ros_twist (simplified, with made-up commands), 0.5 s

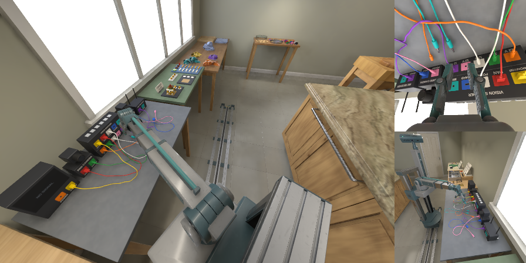R 797 -58 133, 49 6 -87, -10 99 1, 28. Base. Camera 7 109 805, 45 -52 -73, -76 -65 0

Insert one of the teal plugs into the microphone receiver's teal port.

twist: {linear: {x: 0.031, y: -0.107, z: -0.110}, angular: {x: 0.00, y: -0.01, z: -0.08}}
gripper: {position: 0.028}
cmd_vel: {linear: {x: 0.000, y: 0.000}, angular: {z: 0.000}}
